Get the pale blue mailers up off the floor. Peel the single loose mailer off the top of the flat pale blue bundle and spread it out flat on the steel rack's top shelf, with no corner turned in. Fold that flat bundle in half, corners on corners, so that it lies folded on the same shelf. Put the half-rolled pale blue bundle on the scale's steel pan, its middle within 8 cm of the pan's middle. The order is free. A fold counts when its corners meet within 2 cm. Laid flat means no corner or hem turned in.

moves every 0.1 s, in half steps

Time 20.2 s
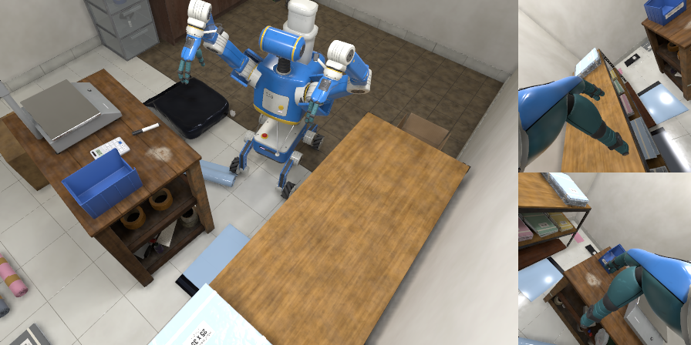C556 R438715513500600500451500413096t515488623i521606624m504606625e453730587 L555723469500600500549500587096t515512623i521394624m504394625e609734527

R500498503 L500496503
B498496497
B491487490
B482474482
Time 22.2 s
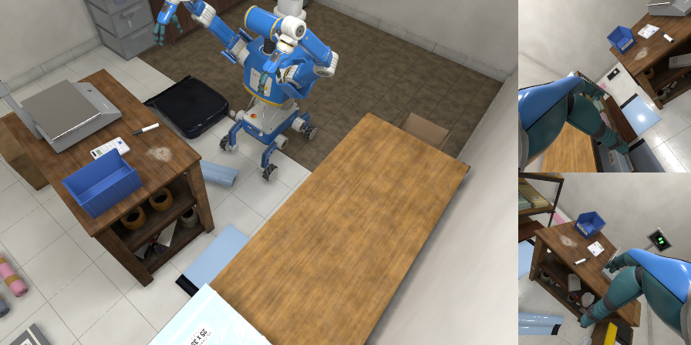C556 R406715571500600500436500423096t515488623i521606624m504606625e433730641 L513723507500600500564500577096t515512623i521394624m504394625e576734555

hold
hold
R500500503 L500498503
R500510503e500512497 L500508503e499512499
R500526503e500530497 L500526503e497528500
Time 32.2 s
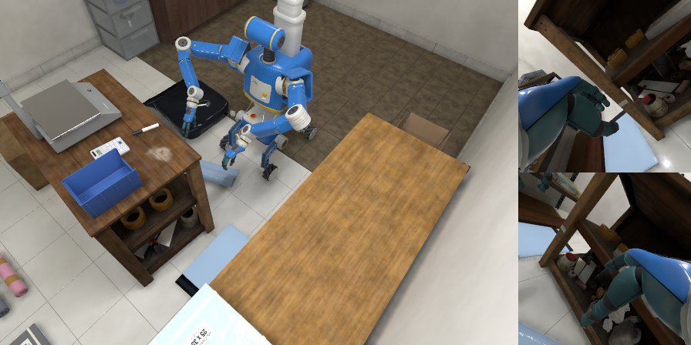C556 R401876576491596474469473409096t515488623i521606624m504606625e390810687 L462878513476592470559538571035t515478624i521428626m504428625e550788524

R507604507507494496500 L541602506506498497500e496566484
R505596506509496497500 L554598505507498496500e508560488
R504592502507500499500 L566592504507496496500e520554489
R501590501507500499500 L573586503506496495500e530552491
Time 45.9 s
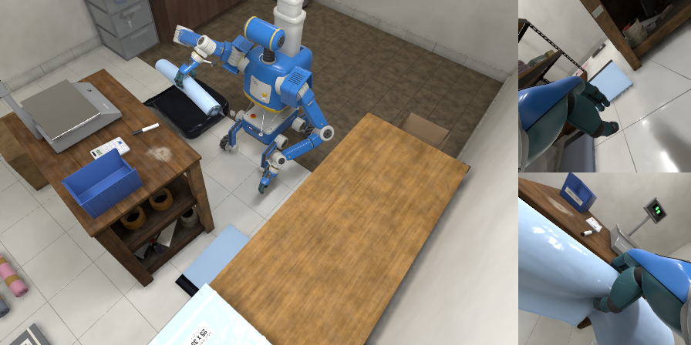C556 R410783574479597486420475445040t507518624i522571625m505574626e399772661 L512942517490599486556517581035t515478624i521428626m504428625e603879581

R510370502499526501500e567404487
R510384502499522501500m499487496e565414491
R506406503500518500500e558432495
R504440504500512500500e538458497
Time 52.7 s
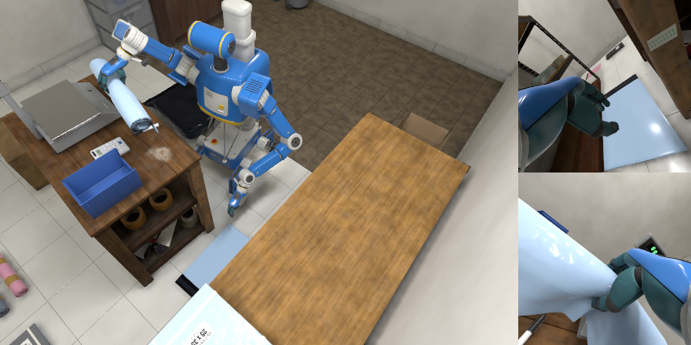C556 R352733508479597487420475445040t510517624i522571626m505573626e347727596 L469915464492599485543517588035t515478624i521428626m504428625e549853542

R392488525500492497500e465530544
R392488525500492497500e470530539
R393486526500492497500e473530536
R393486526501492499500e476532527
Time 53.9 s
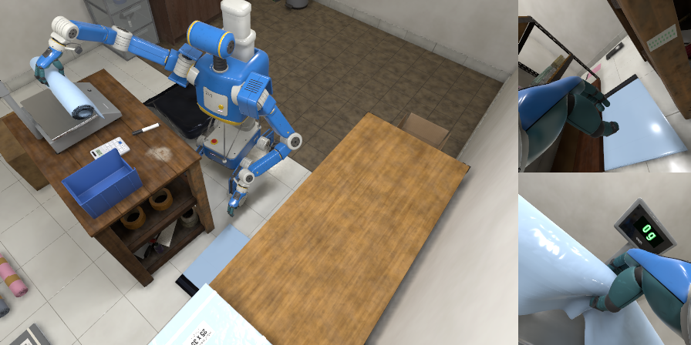C556 R286736519486598485429480432040t514516625i522571626m504573625e335742606 L469915464492599485543517588035t515478624i521428626m504428625e549853542

R450558484509498492500e494520473
R468562478507498493500e492524477
R484558477e493524484
R488546481e495522491
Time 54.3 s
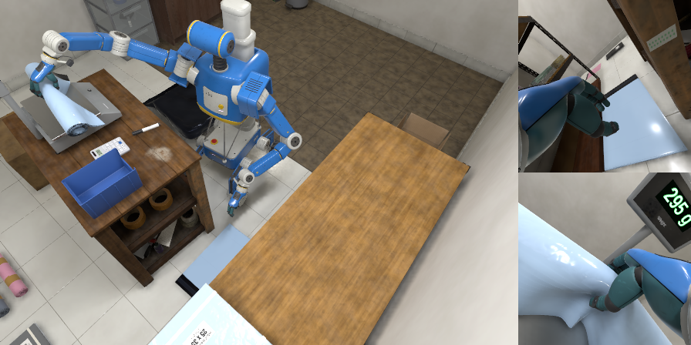C556 R277750515490599490430486430040t514517625i522572626m504572625e333746602 L469915464492599485543517588035t515478625i521428626m504428625e548852543

R489534485e496518496
R490528490e496516498
R496514496e497510500
Re499506501
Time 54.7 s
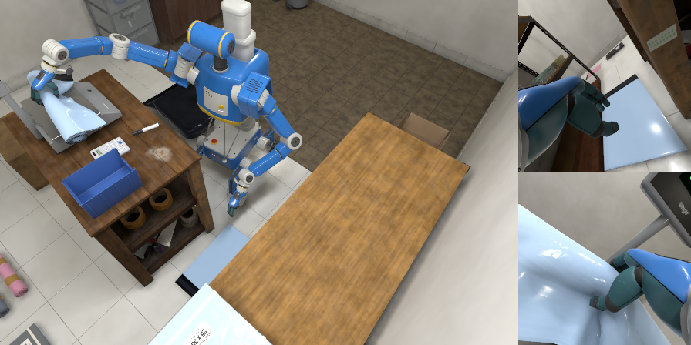C556 R275757513491599491429487430040t514517625i522572626m504573626e332749600 L469915464492599485543517588035t515478624i521428626m504428625e549853542

R503492500499500501500
hold
hold
Ri498478493
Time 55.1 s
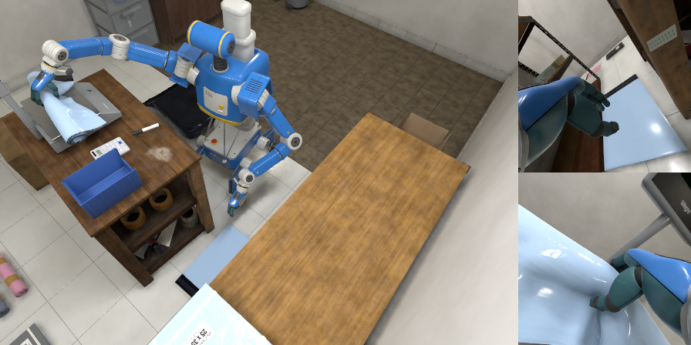C556 R274757513491599491429487431040t514517625i522572626m504573625e332749600 L469915464492599485543517588035t515478624i521428626m504428625e549853542

hold
hold
hold
hold
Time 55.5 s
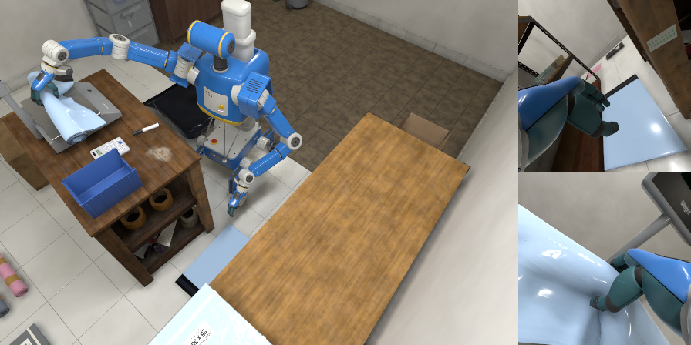C556 R275757513491599491429487430040t513517625i521572626m504573625e331749600 L469915464492599485543517588035t515478624i521428626m504428625e549853542

R503504503t504533491i499480494m501490497
R503510503t503516498i500495499m500501499
R503512503t502493500i500514500m500515500
R503510500t502483500i500520500m500518500
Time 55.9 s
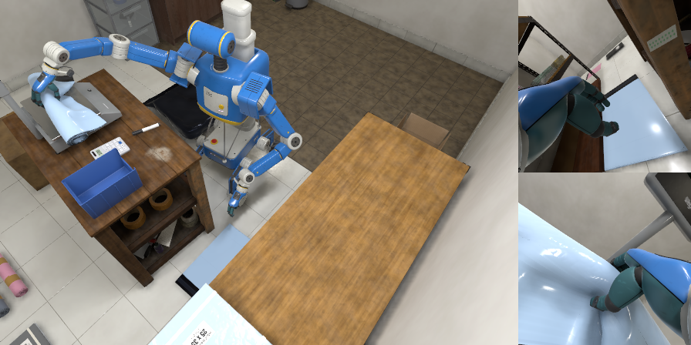C556 R275759513491599491429487430046t514517625i521577626m504578626e331750601 L469915464492598485543517588035t515478624i521428626m504428625e549853542

Rt502481500i500519499m500518500
Rt502484499i500513498m500509499
R501500501499500501500t501490498m500503499
Rt500497499i500499500m500499500
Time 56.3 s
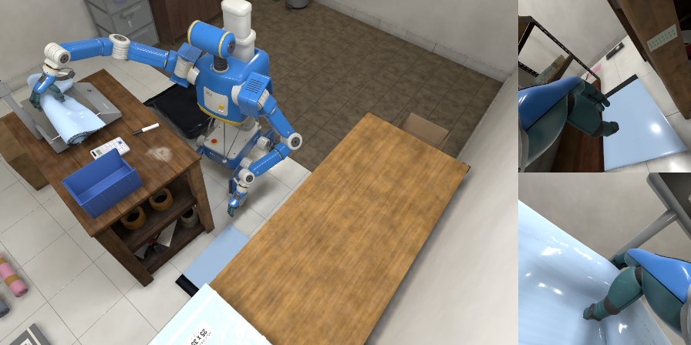C556 R275760513491599490430486430084t516496624i521597625m504594625e331750602 L469915464492598485543517588035t515478624i521428626m504428625e549853542

Rt500503500i500496501
hold
Rt500503501
hold
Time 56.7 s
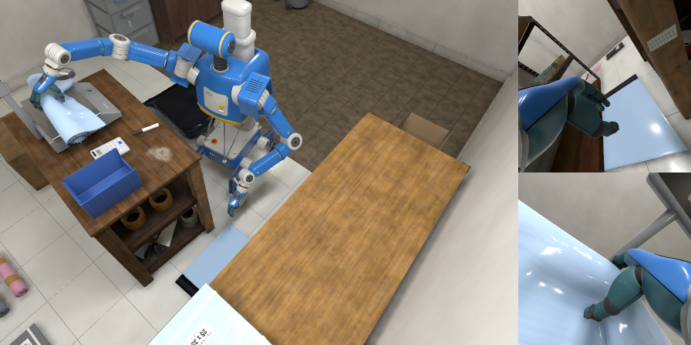C556 R275761513490599490430486430079t515499624i521593625m504593625e330750602 L469915464492598485543517588035t515478624i521428626m504428625e549853542

hold
Rt500501500
hold
R501498499t499502500
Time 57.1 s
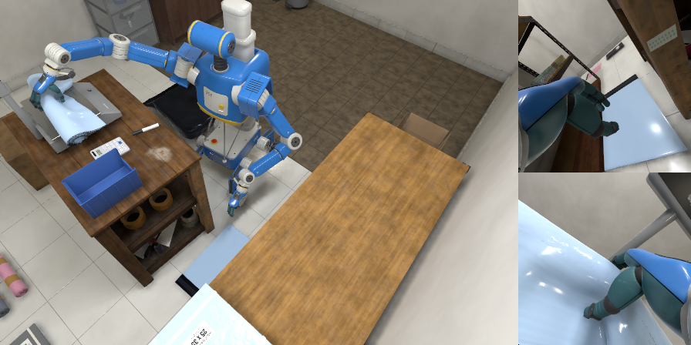C556 R275761513490599490430486430079t516499624i521593625m504593626e330750602 L469915464492598485543517588035t515478625i521428626m504428625e549853542

hold
hold
hold
hold
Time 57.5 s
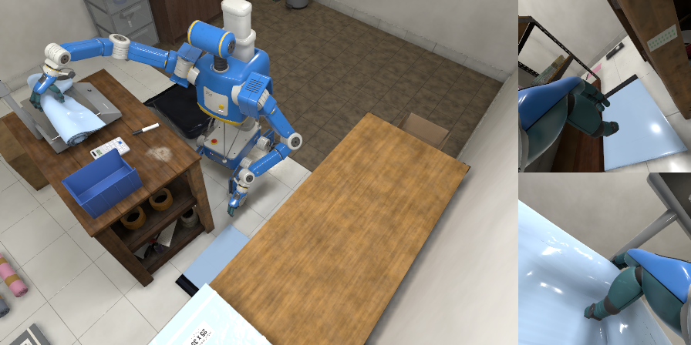C556 R275761512490599490430486430078t515500624i521593625m504593626e330750602 L469915464492598485543517588035t515478624i521428626m504428625e549853542

R501468501
R501436501
R503404500t500501500
R504388502t501500500
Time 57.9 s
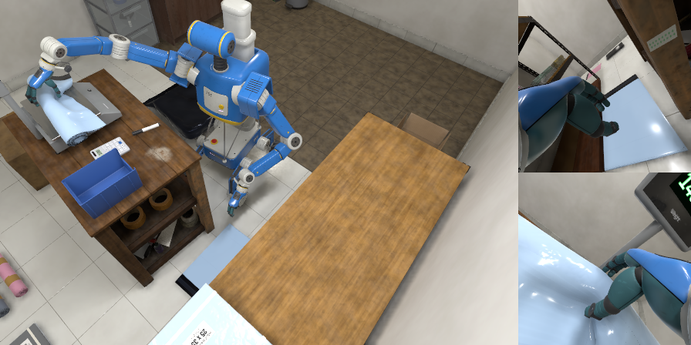C556 R274751512491599490429486430077t515501624i521593626m504593626e333747596 L469915464492598485543517588035t515478624i521428626m504428625e549853542

R510386507497500506500t500499500
R516394515493500510500
R520422525485500516500e504476543
R523448528479500522500
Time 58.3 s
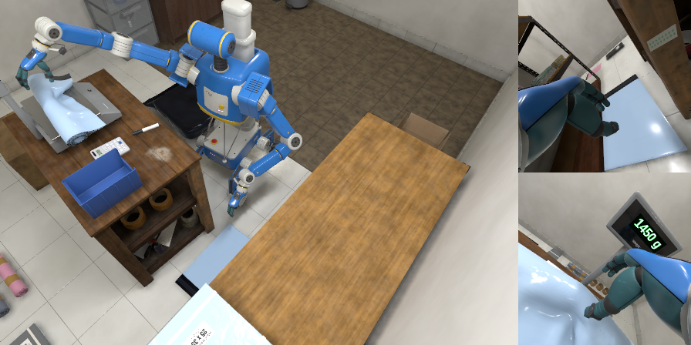C556 R277731514485598485431479431078t515500624i521593626m504593626e339738592 L469915464492598485543517588035t515478625i521428626m504428625e549853542

R530472529475502526500
R543476526472502529500
R567474514475500526500
R592468499481498521500
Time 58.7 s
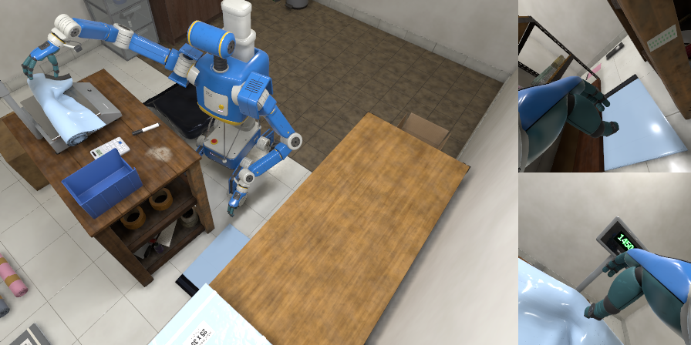C556 R284725518467589469436455438078t515500624i521593626m504593626e334743613 L469915464492598485543517588035t515478624i521428626m504428625e549853542

R607464480485498514500
R611464470490500510500
R612464464491500508500e513474482
R612464464493500510500e516470474
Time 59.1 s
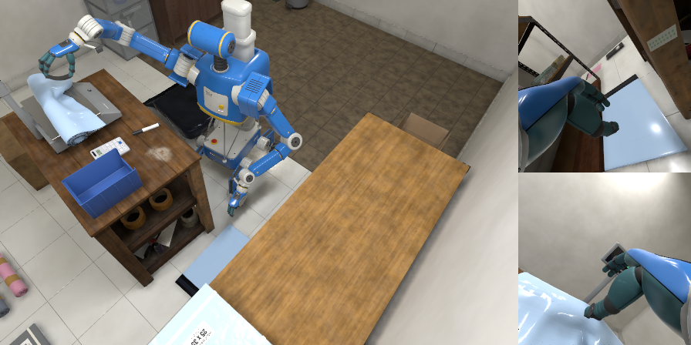C556 R305719513460583461441444442078t515500624i521593626m504593626e336740614 L469915464492598485543517588035t515478624i521428626m504428625e549853542

R612462464493500510500e519468468
R610464463491500508500e521468461
R609464464491500508500e524466458
R610464466491500508500e528464454
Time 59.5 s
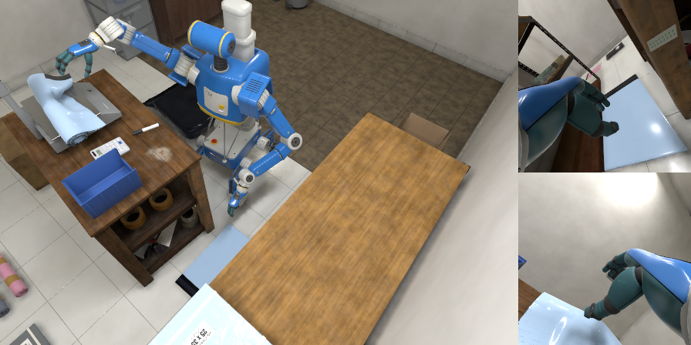C556 R326712505455578457444437446078t515500624i521593626m504593626e340734608 L469915464492598485543517588035t515478624i521428626m504428625e549853542

R612464464491500508500e536462450
R609462464491500508500
R599466468493500510500
R584472473494500508500
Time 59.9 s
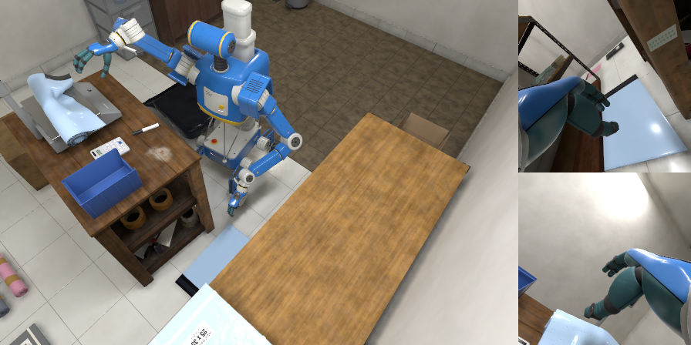C556 R348705498450573452448431449078t515500624i521593626m504593626e347727598 L469915464492598485543517588035t515478624i521428626m504428625e549853542

R556482484496500504500
R527490494
hold
hold
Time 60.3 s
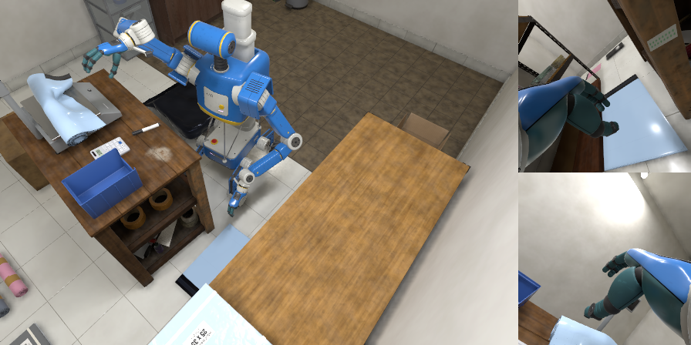C556 R355703495449571451449429451078t515500624i521593626m504593626e351724594 L469915464492598485543517588035t515478624i521428626m504428625e549853542

hold
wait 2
R497498503
hold
R498498504
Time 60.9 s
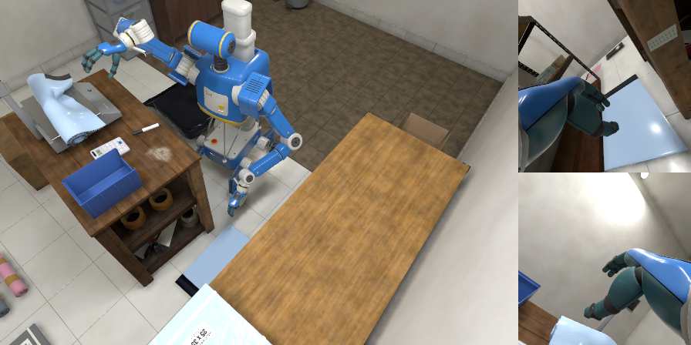C556 R355703495449571451449429451078t515500624i521593626m504593626e350724594 L469915464492598485543517588035t515478624i521428626m504428625e549853542

R498498504
hold
hold
B499501500
B494506503
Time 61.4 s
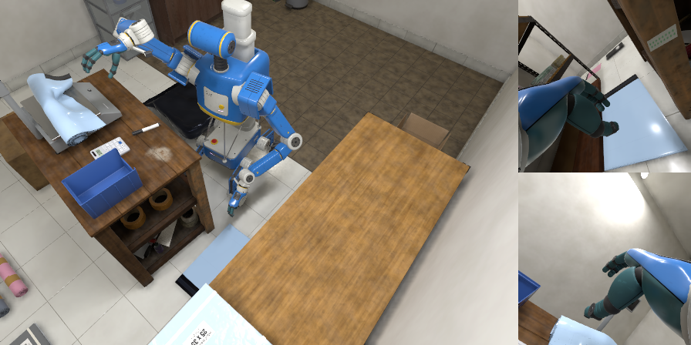C556 R354703496449571451449429451078t515500624i521593626m504593626e350725594 L469915464492599485543517588035t515478624i521428626m504428625e549853542

B486516508
R508494503 B476528512
B468537516
R517492498500500503500 B462543519
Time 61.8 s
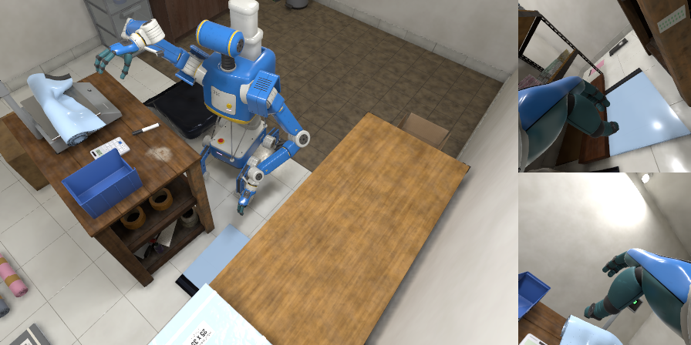C556 R370703495451571449451430449078t515500624i521593626m504593626e364724593 L486915467493599484541517590035t515478625i521428626m504428625e563853548

B458547522
R503496503 B458546522
B460544521
B465539518
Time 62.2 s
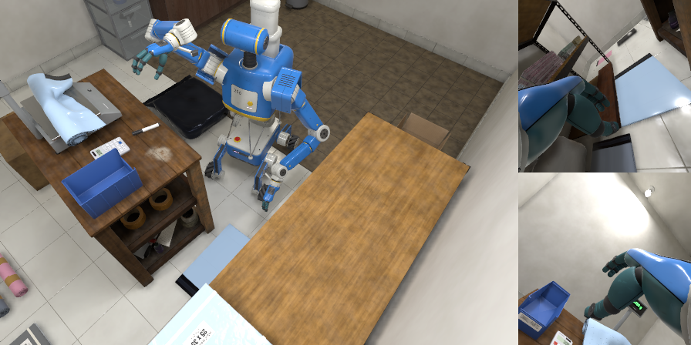C556 R403703494453570447454429446078t515500624i521593626m504593626e389725592 L520915474493598484535517592035t515478625i521428626m504428625e591853559

B473531514
B481521510
hold
hold
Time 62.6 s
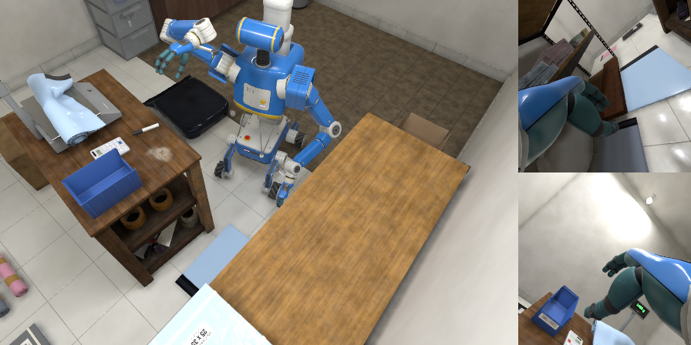C556 R419702495455570445456429445078t515500624i521593626m504593626e401725593 L536915478493598484532518593035t515478624i521428626m504428625e605853565

hold
hold
hold
hold
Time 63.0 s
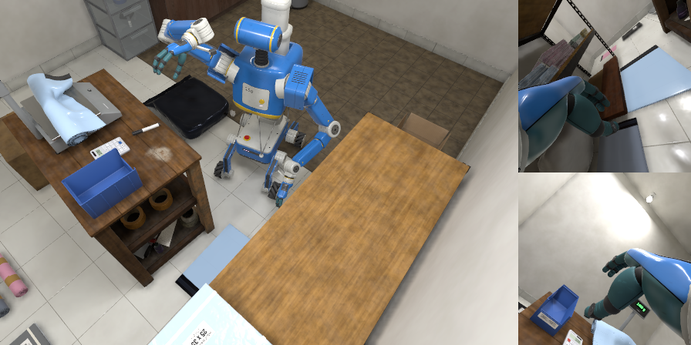C556 R417703495455571445456429445078t515500624i521593626m504593626e401725592 L535915478494598484532517593035t515478625i521428626m504428625e604853565

hold
hold
hold
hold
L476496486499506501500
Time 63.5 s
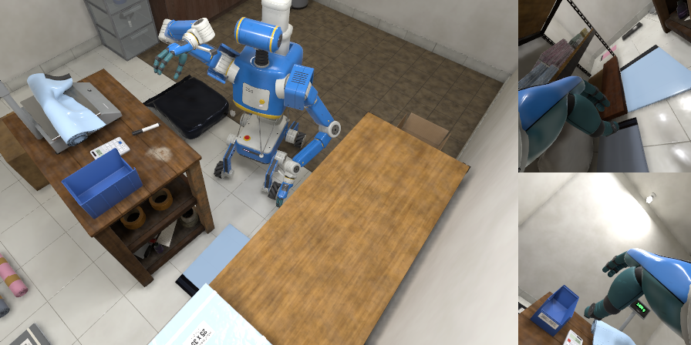C556 R418703495455571445456429445078t515500624i521593626m504593626e401725592 L535915478494598484532517593035t515478624i521428626m504428625e605853565

L450496470496512501500
L425496452494518503500
L411498446494520503500
L404496439494522503500
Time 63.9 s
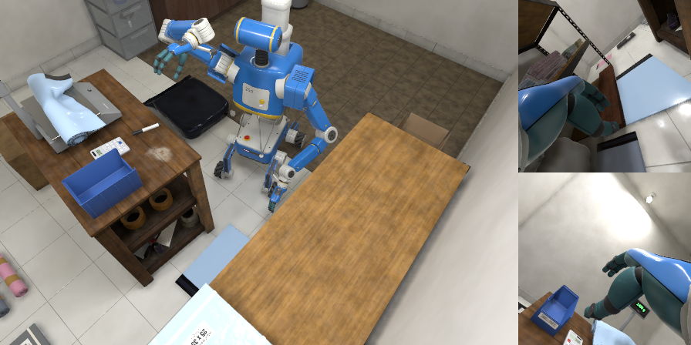C556 R417703495455571445456429445078t515500624i521593626m504593626e401725592 L522915469491598482542520589035t515478624i521428626m504428625e598855554

L402496439493524504500
L403496437493524504500
L404496442493524504500
L417494449494520503500
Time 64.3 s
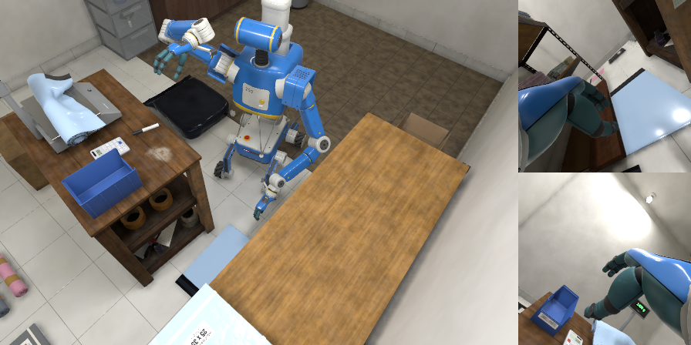C556 R417703495455571445456429445078t515500624i521593626m504593626e401725592 L503915457486597479555525580035t515478624i521428626m504428625e586855538

L434494458496516504500
L464496476
L486496491499504501500
hold
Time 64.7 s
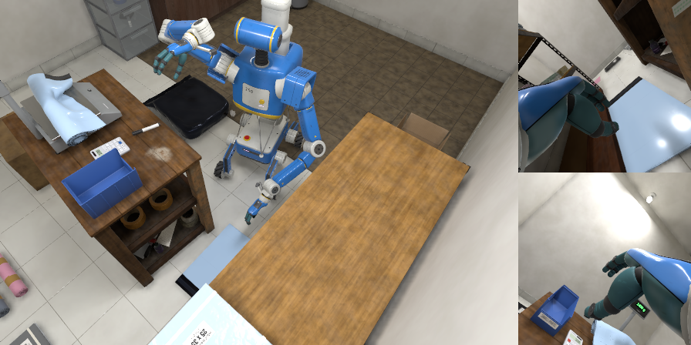C556 R417703495455571445456429445078t515500624i521593626m504593626e401725592 L494915451483596479560528575035t515478624i521428626m504428625e580853530

hold
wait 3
L501494501
hold
hold
